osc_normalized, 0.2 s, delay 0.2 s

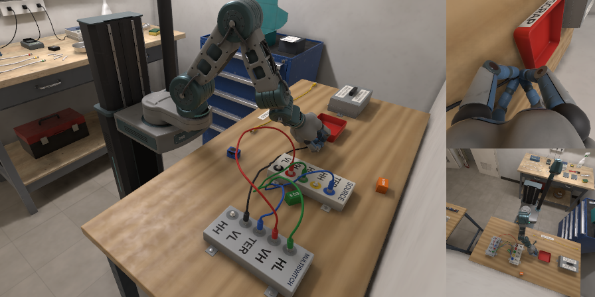R 576 288 23, 34 69 -64, 83 9 54, 5, tips 0 -17 154, 8 0 157, 0 8 157, -17 0 155. Base. Camera 817 -604 583, -49 64 -58, 78 62 2

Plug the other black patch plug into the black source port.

[-0.011, -0.045, 0.179, -0.141, 0.022, 0.015, 1.00, 0.000, -0.038, 0.047, 0.038, 0.000, 0.081, 0.000, 0.042, 0.088, -0.041, 0.000, 0.077, 0.000, 0.000, 0.000]
